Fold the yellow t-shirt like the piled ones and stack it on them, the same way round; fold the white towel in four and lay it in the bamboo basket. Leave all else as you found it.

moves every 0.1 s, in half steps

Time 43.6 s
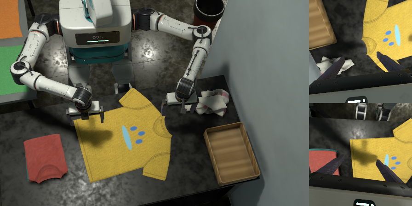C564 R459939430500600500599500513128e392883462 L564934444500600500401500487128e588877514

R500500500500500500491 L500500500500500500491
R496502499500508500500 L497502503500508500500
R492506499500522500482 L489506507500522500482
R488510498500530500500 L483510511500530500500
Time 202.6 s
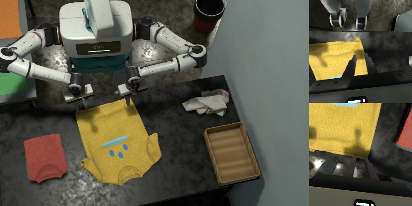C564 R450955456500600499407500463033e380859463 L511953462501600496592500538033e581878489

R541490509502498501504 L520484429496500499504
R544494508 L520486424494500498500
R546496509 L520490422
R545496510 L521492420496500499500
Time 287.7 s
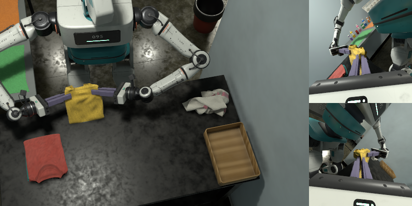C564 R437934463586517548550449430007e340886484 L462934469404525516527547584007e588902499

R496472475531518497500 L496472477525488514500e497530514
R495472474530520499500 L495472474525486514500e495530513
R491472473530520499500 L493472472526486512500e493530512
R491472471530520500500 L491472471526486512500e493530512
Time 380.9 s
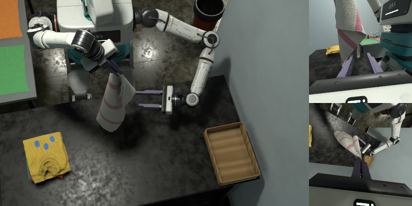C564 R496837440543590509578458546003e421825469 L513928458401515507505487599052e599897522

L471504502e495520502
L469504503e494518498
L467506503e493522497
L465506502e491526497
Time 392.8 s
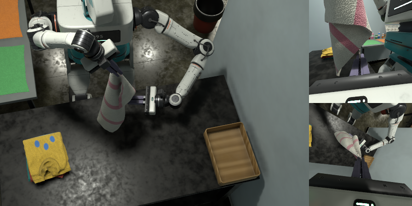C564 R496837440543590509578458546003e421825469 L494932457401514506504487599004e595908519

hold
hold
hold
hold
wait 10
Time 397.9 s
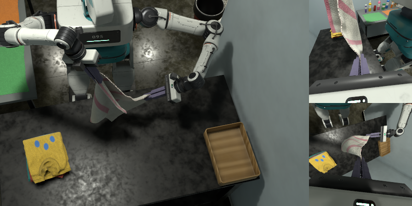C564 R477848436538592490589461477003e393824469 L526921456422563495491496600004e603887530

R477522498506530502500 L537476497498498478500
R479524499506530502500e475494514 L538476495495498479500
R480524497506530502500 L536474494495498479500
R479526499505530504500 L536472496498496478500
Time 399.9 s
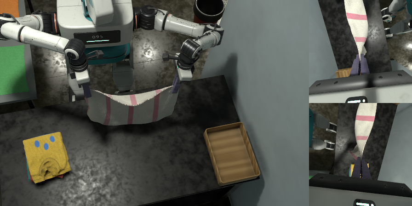C564 R464879436512597479525476406003e386821476 L555889450487597481486517597004e598869512

R499524502504518501500 L511478493497498486500e492480486
R499522502504516501500 L510478495499498487500e494476493
R497518501502514501500 L511480498498498489500e494470500
R497510501500510500500 L508488496e497480503
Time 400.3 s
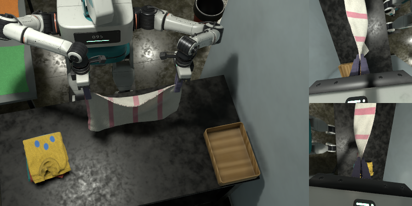C564 R464884436509598480512479403003e387820475 L558884449497598479486521597004e597864510

R500502500500504500500
L500500500
hold
hold
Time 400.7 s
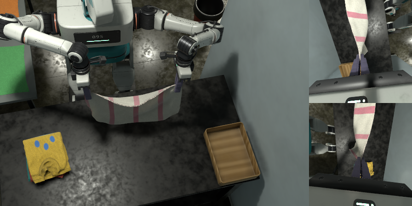C564 R464884436508598480512479403003e388820475 L558884448497598479486521597004e597863511

hold
hold
hold
hold
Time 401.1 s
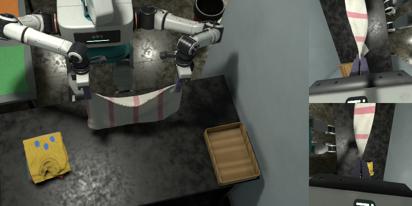C564 R464884436508598480512479403003e388820475 L558884449497598479486521597004e597863511

hold
hold
hold
hold
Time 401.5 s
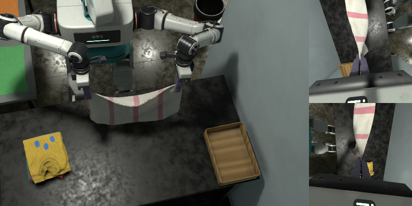C564 R464884436508598480512479403003e388820475 L558884449497598479486521597004e597863511

hold
hold
hold
hold
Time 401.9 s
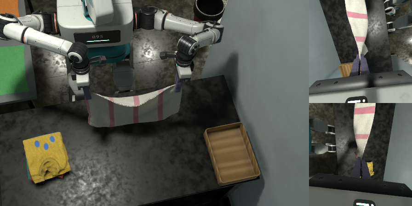C564 R464884436508598480512479403003e388820475 L558884449497598479486521597004e597863511

hold
hold
hold
hold
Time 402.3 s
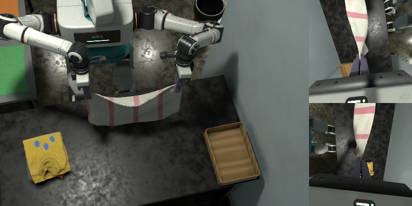C564 R464884436508598480512479403003e388820475 L558884449497598479486521597004e597863511

hold
hold
hold
hold
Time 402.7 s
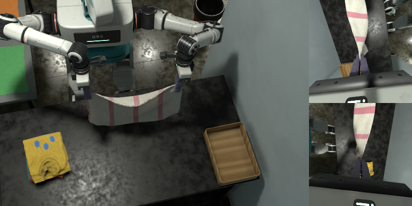C564 R464884436508598480512479403003e388820475 L558884449497598479486521597004e597863511

hold
hold
hold
hold
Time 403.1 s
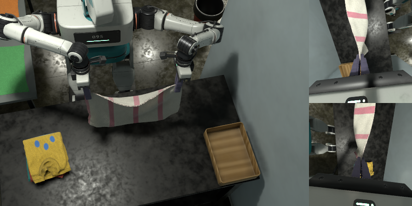C564 R464884436508598480512479403003e388820475 L558884449497598479486521597004e597863511

hold
hold
hold
hold
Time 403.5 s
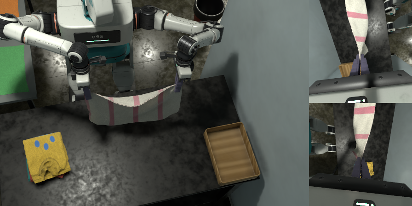C564 R464884436508598480512479403003e388820475 L558884449497598479486521597004e597863511

hold
hold
hold
hold
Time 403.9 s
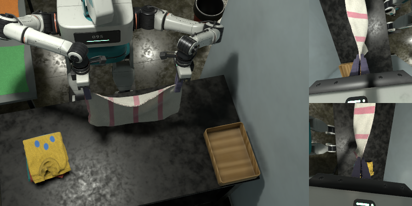C564 R464884436508598480512479403003e388820475 L558884449497598479486521597004e597863511

hold
hold
hold
R493512506502500505500 L504510508504500495500
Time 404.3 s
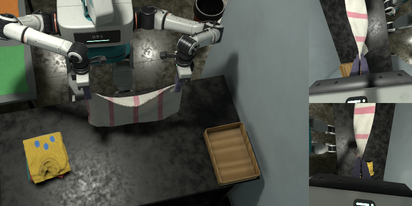C564 R464884436508598480512479403003e388820475 L558884449497598479486521597004e597863511

R489522513505500508500 L505522515507498492500e500496504
R489528513508500507500 L505528515508498495500e505496515
R490528509507500503500 L507526511506500500500e506494519
R492530505508500501500 L508528507506502500500e504494517
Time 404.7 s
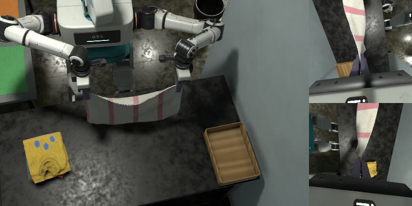C564 R461890439504599485513485402003e388821474 L559890452501599485487515598004e597862513

R493532502508500501500 L507532503506500500500e504500512
R494534493508500501500 L506536496508500501500e501502503
R496536488508500501500 L505536491507500503500
R497534484506500500500 L506534485506500502500
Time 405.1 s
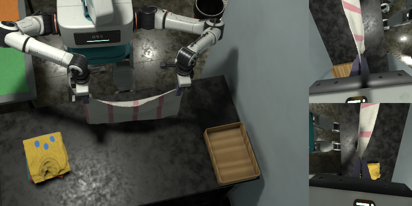C564 R460898437503600491513491401003e388825470 L561898450500600490486510599004e598863514

R501530481506500502500 L505530481504500500500
R503526474 L505526474504500500500
R504524465504500501500 L506524466504500501500
R504522461504500500500 L506522462504500501500
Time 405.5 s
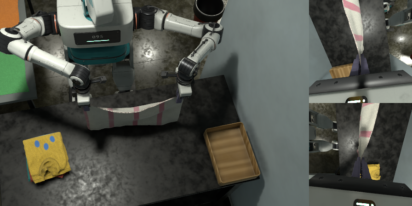C564 R461904431502600495514494401003e391829466 L562904444499600494487506599004e597864510

R505522459 L506522460
R505522459e519514484 L505522459503500499500
R506524462502500501500e521514484 L506524462
R506526462 L506526462
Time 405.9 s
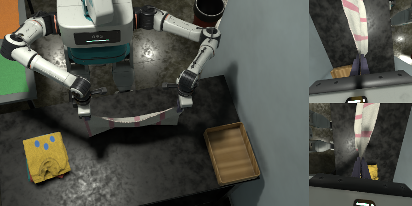C564 R462908423502600496514496401003e395833461 L563908436499600496486504599004e594865504

R505528463 L506528462500500500500
R505528463 L506528462
R505528463502500501500 L505528463500500500500
R505528463 L504528465
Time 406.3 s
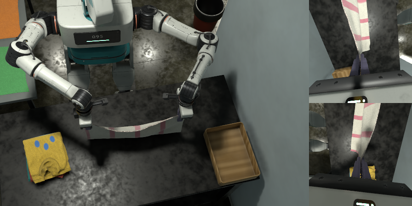C564 R463915414502600497514497401003e399838457 L564915428499600496486504599004e591866498

R505530463 L504530465
R504530465498500499500 L504530465
R504532467 L504530465
R504532467 L504532467
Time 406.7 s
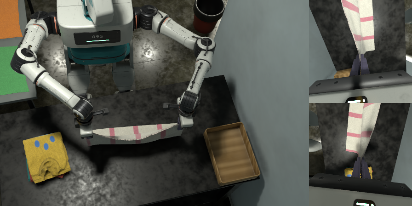C564 R464922407502600497514497401003e403844454 L565922420499600496486503599004e588869493

R504532467498500499500 L504532467498500499500
R506532468 L506532468
R505532470498500499500 L505532470496500499500e488504485
R504532472498500499500 L504532472e488508485
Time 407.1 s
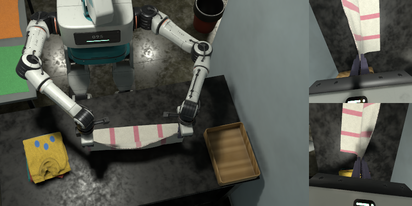C564 R465930399502600496514496401003e407850451 L566930412500600495486505599004e585871489

R504530472496502499500 L504528472e485518482
R504530472 L504530472496500500500e490518488
R503530474497500501500 L503532474
R503528475496500500500e515516495 L503528474496500499500
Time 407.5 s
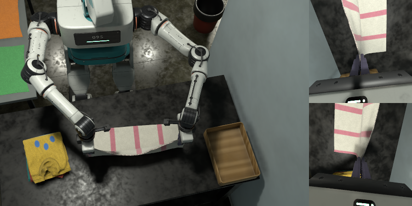C564 R466936393502600494513494401003e411856449 L567936407499600493486507599004e582874485

R502528477494500498500e511512493 L503528475496500499500
R502528477494500498500 L501528479494500500500
R504528478 L503528480494500500500
R503524480496500500500 L505524481496500499500
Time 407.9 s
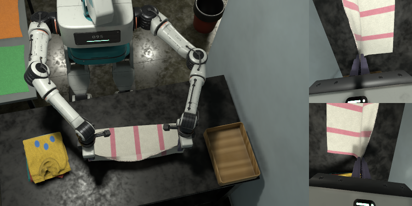C564 R467943388503599490513490401003e414860448 L567943401500599489487511599004e580877483

R503524482494500500500 L503522480496500499500
R503522482 L501522481494500500500
R501520485496500499500 L503520486
R501512492 L503512493498500499500
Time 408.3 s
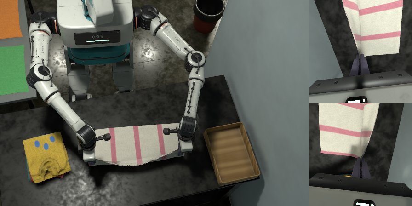C564 R467947384503599487513487402003e415863447 L568947398500599487487513598004e578879481

hold
hold
L500500500
hold
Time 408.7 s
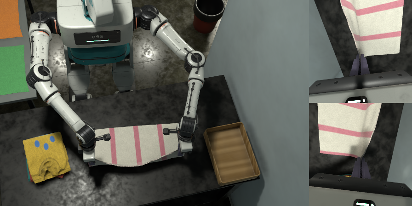C564 R467947384504599487513486402003e415864447 L568947398500599486487514598004e578880481

hold
hold
hold
hold
hold
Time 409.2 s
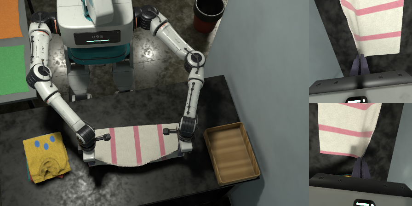C564 R467947384504599487513486402003e415864447 L568947398500599486487514598004e578880481

hold
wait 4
R500492504496502500500 L502492505494500500500
R500484511490502498500 L502484511489500500500
R500478517488500498500 L502480518487500500500
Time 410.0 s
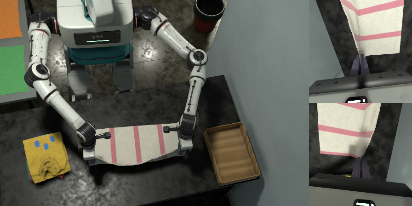C564 R467946385504598483512483402003e413860448 L568946399501598482487518598004e581879485

R497482520488500498500 L501482522488500498500
R495488524488502498500 L502486524488500498500
R497490526488502498500 L501490526487500500500
R498492529485500499500e469474510 L500494530485500499500
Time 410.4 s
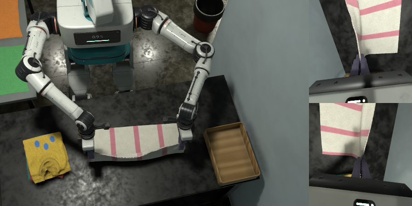C564 R466943391505596474512473404003e406852450 L568943404502596473487527595004e589879494

R496494533485500499500e469478510 L498496533485500499500
R498496535485500499500e473480509 L498496535485500499500
R495498537485500499500e473484509 L499496536485500499500
R497500537486500497500e479484509 L499500536485500499500
